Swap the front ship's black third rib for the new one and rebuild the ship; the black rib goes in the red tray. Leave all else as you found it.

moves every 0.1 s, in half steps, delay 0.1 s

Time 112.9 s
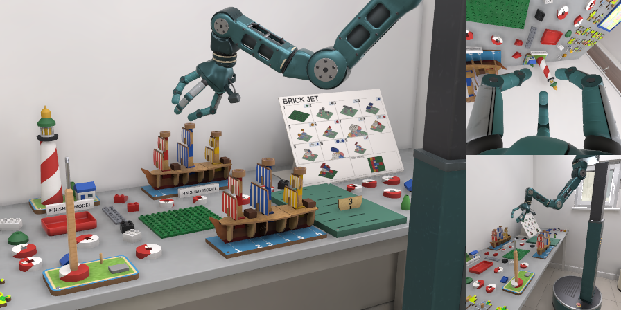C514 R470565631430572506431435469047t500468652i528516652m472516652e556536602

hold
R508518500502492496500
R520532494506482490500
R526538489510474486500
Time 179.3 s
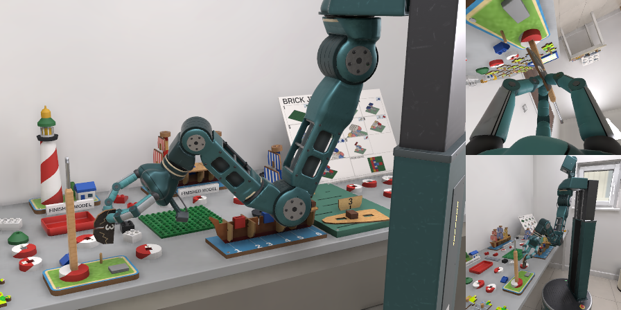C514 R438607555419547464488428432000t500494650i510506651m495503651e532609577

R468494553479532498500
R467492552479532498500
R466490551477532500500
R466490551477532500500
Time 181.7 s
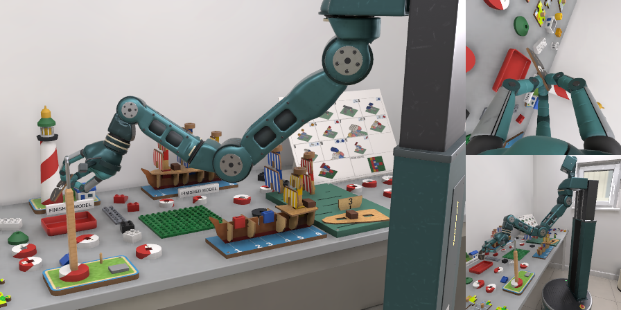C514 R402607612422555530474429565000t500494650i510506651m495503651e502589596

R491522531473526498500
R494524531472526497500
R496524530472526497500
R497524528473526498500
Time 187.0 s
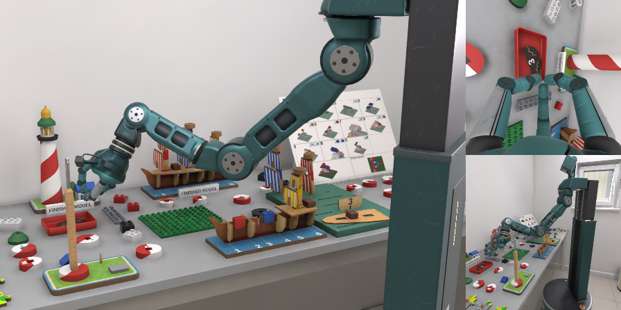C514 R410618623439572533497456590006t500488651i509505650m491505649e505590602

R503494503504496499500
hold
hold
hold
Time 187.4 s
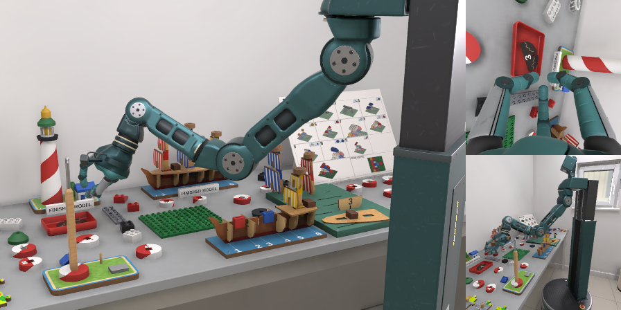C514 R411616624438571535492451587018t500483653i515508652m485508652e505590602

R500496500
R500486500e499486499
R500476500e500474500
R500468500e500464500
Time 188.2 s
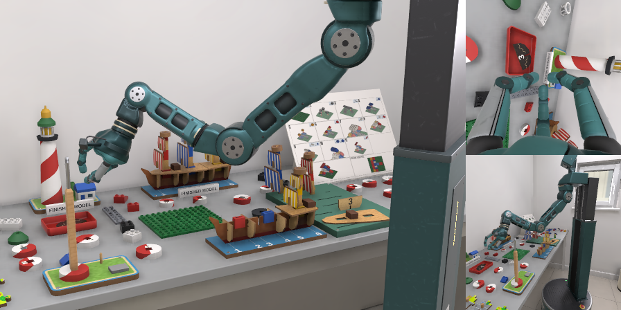C514 R411605624438571535493451587018t500483653i515508652m485508652e505581603

R500458500e500458500
R500462500e500458500
R500458500e500458500
R500458500e500458500
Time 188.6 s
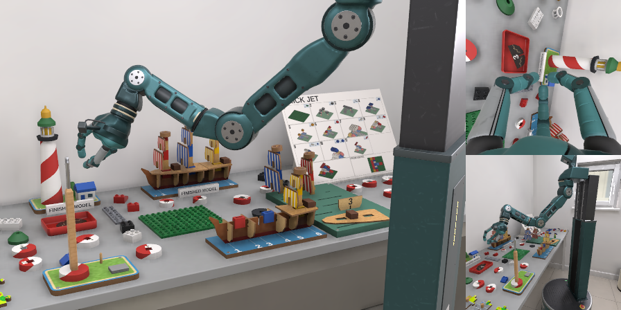C514 R411595624438571535493451587018t500483653i515509652m485508652e504572603

R500458500e500458500
R500460500e500458500
R500458500e500458500
R500458500e500458500
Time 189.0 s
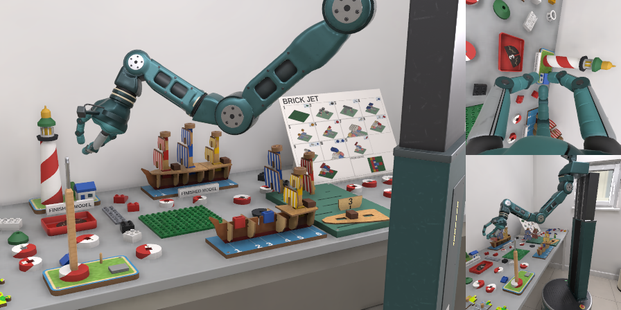C514 R411586624438571535493451587018t500483653i515509652m485508652e504563603

R500458500e500458500
R500458500e500458500
R501460499e501458499
R500458500e501456499
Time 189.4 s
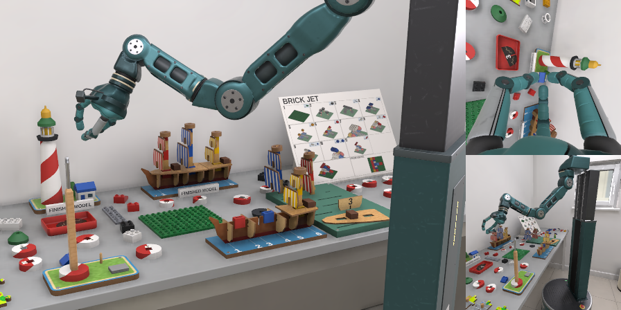C514 R411576624438571535493451587018t500483653i515509652m485508652e504552603

R500454500e500454500
R500454500e500454500
R500454500e500454500
R500454500e500456500
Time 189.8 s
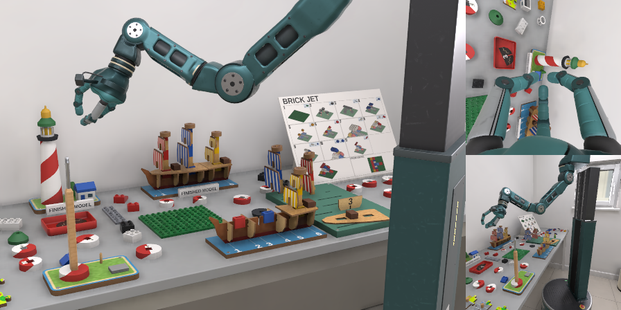C514 R411568624438571535493451587018t500483653i515509652m485508652e504544603

R500456500e500458500
R500460500e500458500
R500458500e500458500
R500458500e500458500
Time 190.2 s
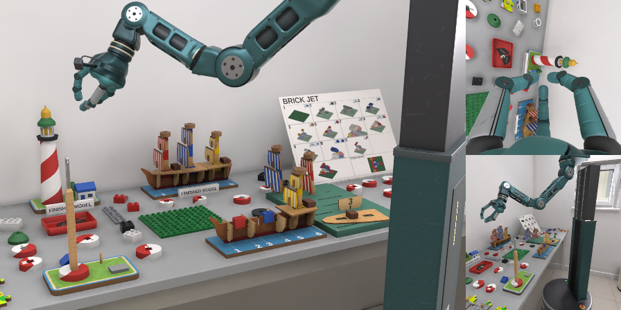C514 R411559624438571535493451587018t500483653i515509652m485508652e504535603

R500462500e501460499
R501470501e504462499
R501480501e504472499
R500488500
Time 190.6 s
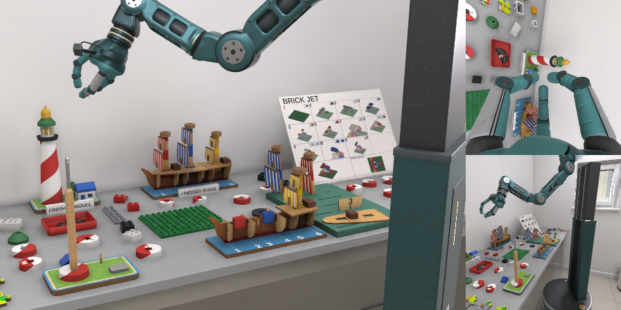C514 R411551624439571535493451587018t500483653i515509652m485508652e504527603

hold
hold
hold
hold
hold
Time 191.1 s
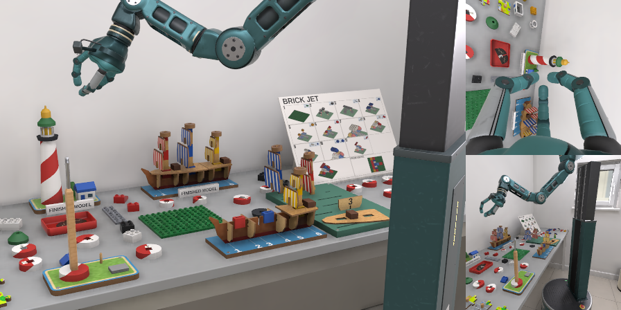C514 R411551624438571535493451587018t500483653i515509652m485508652e505525602

B497500498
B487500492
B474500483
B460501474
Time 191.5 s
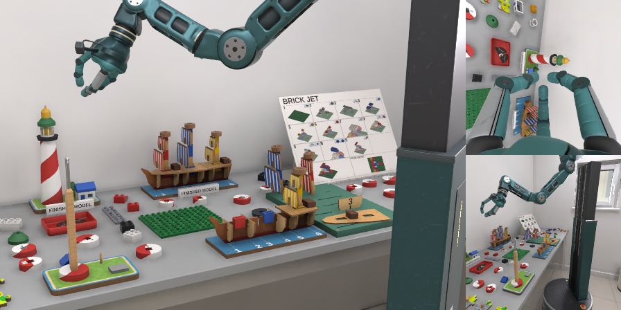C514 R414552625439571535494451587018t500483653i515509652m485508652e506525602

R513492496 B449502467
R513492498 B441502462
B437502461
B436502460
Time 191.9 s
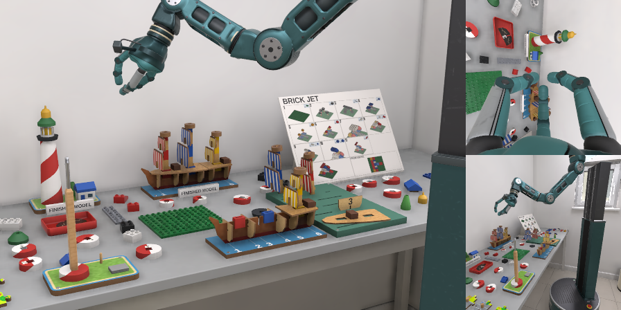C514 R439550629443571541502451587018t500483653i515509652m485508652e526525598

B438502460
B444502464
B453502469
B464501477
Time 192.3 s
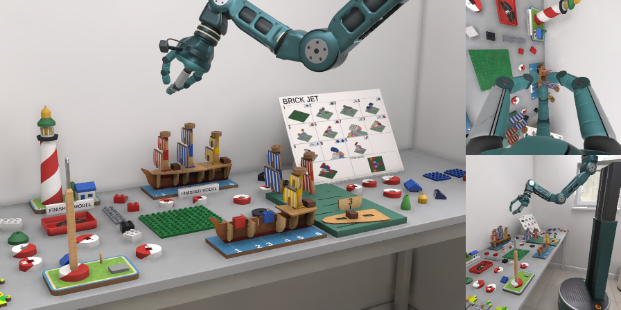C514 R470550631448571548513451586018t500483653i515509652m485508652e555525588

B478501487
R492506502 B491500494
R489506503 B503500491
B510500478
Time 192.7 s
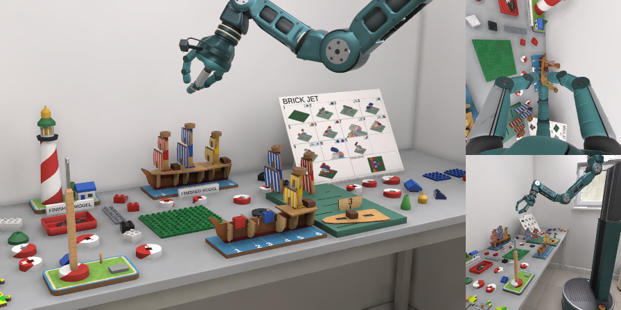C514 R476550631449571550516451586018t500483653i515509652m485508652e560525586

R496504507 B516500460
R503500506 B520499446
R506498505 B524499435
B527499428
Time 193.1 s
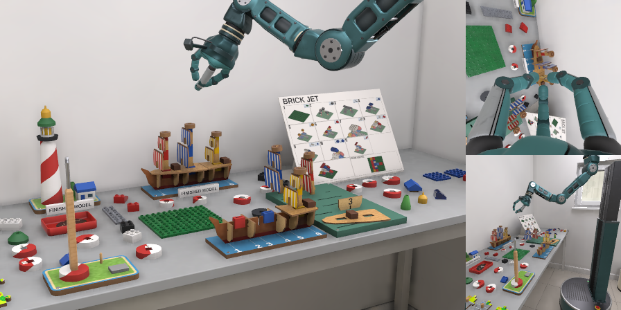C514 R485550658457571556528451583018t500483653i515509652m485508652e562525601

R501502503 B529498425
R499502504 B529498424
B527498429
B524499437
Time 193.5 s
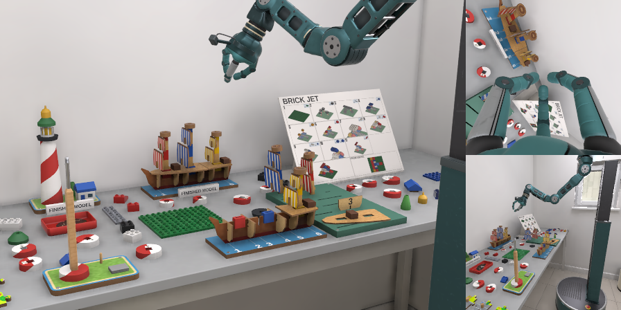C514 R503551691468571563542451576018t500483653i515509652m485508652e567525618

B520499447
R501496494 B515499460
B510500476
R496498494
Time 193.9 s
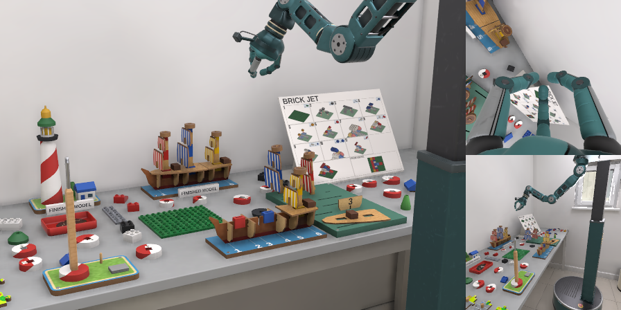C514 R521551714478571567553451569018t500483653i515509652m485508652e575525634

R494498494
hold
hold
hold
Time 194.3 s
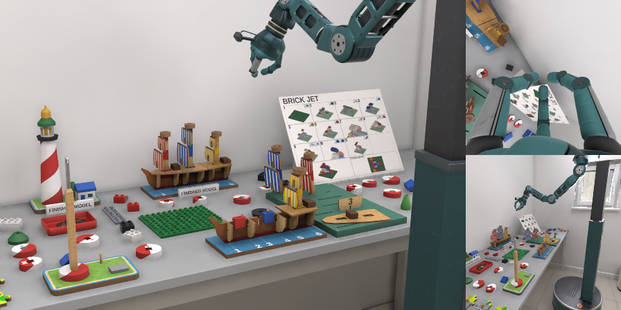C514 R520550713478571567553451569018t500483653i515509652m485508652e575525634

hold
hold
hold
R500500498
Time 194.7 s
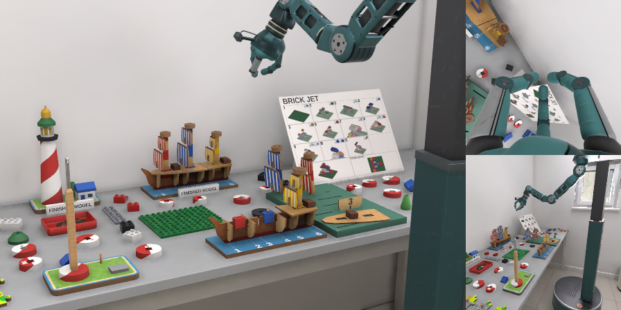C514 R520551713478571567553451569018t500483653i515509652m485508652e575525634

hold
hold
R508510500500496498500
R520526501498492496500
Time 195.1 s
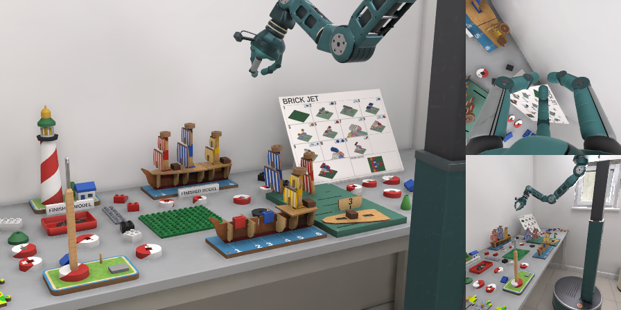C514 R520551713478571567553451569018t500483653i515509652m485508652e575525634

R534548500496484492500
R546562498497474488500
R554568495497468486500
R554566495497468486500
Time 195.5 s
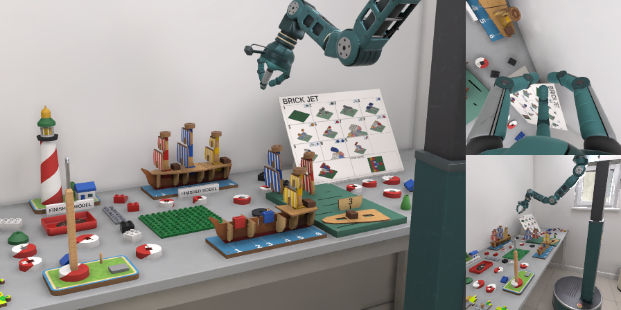C514 R530563712473574561536449578018t500483653i515509652m485508652e580528634

R552562495497468484500
R550560493497466484500
R551558491497466484500
R551556489497466484500
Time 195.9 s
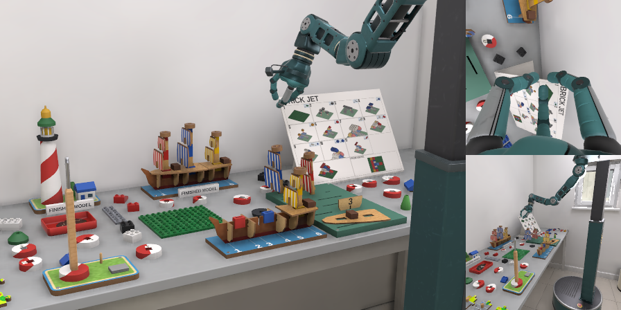C514 R539575711468578553514448584018t500483653i515509652m485508652e584529634

R551554487499466484500
R553552483499468484500
R553552479499468484500
R553550475499466484500
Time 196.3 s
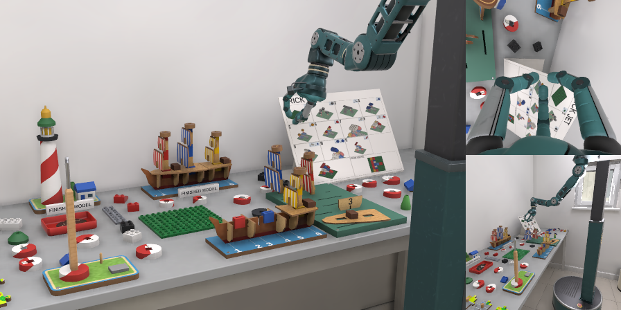C514 R551588707465583543484449585018t500483653i515509652m485508652e589531634

R552548471501466484500
R550544468501468484500
R548542462501468484500
R548540458501468482500
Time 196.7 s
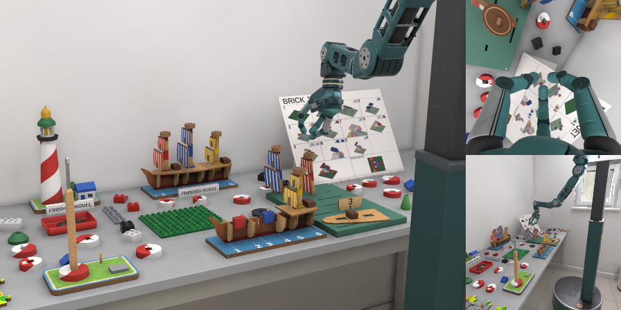C514 R561596701465586536461452579018t500483653i515509652m485508652e592533632

R544540454499468482500
R540536452499468482500
R537532450499468482500
R531530447497468482500
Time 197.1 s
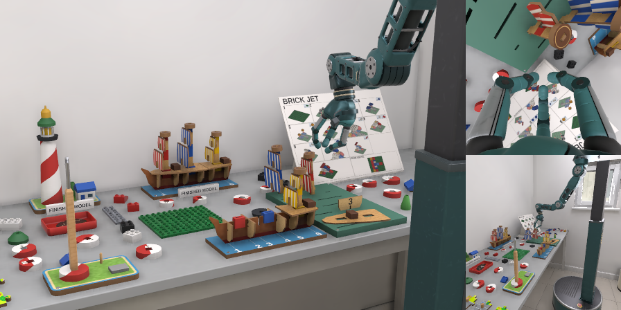C514 R571605690469591526436459565018t500483653i515509652m485508652e595540623

R527530445497468480500
R525528445497468480500
R521526445495468482500
R519526445493468482500
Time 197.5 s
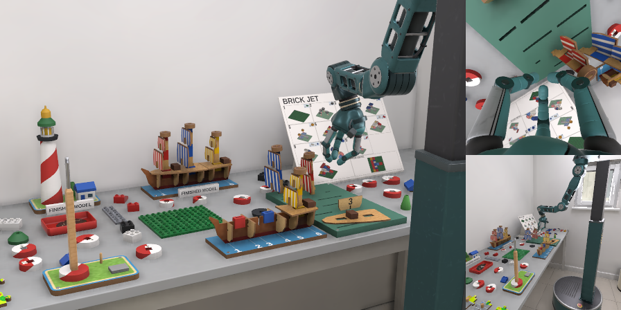C514 R576610679476595518419470550018t500483653i515509652m485508652e596543616

R517526445493470482500
R515526445493470482500
R511526444493468482500
R509526442493468482500
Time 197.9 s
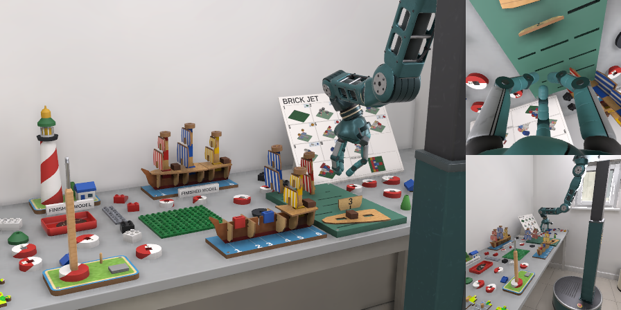C514 R580617666487599508405485529018t500483653i515509652m485508652e596546607

R509528436493468484500
R509530434493470484500
R507528442493476486500
R504522454495482490500
